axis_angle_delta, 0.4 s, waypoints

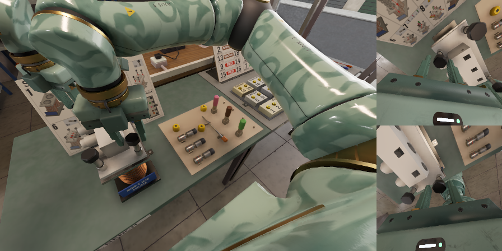R 383 -37 245, 0 0 -100, -30 -96 0, 41. L 575 57 245, 0 -1 -100, -77 -64 1, 40. Base. Camera 149 -42 518, 54 -35 -76, -54 -84 0

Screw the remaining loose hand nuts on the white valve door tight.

right position: 0.0 0.0 0.0; rotation: 0.01 0.00 1.00 50.9
left position: 0.1 0.0 0.0; rotation: 0.00 0.01 1.00 50.9
base: 0.0 0.0 0.0
